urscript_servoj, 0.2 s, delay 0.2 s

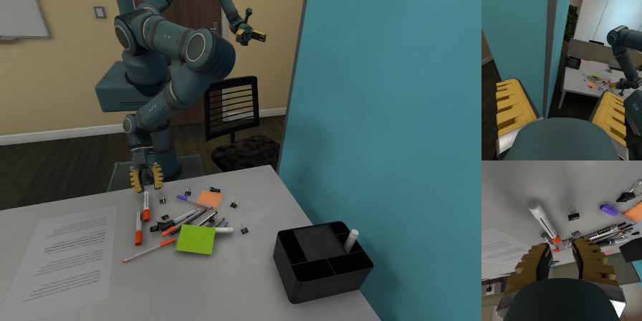R joints 53 70 -40 141 -8 -81 -135, 48 -491 66, 8 -61 -79, 100 2 8, 33. L joints 12 33 2 117 74 64 31, 511 63 404, 15 -97 -17, -99 -16 2, 87. Torso joints 210. Camera 185 -1090 570, 20 79 -58, 97 -22 4
servoj([0.9200, 1.2212, -0.7035, 2.4624, -0.1365, -1.4161, -2.3507]) # right
rq_move(159) # right
servoj([0.2025, 0.5841, 0.0318, 2.0486, 1.2878, 1.1122, 0.5348]) # left
rq_move(1) # left
set_torso([0.210])

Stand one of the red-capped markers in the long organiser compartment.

servoj([0.9338, 1.3100, -0.7157, 2.4489, -0.1094, -1.4720, -2.4127]) # right
rq_move(165) # right
servoj([0.2020, 0.5851, 0.0312, 2.0485, 1.2885, 1.1121, 0.5337]) # left
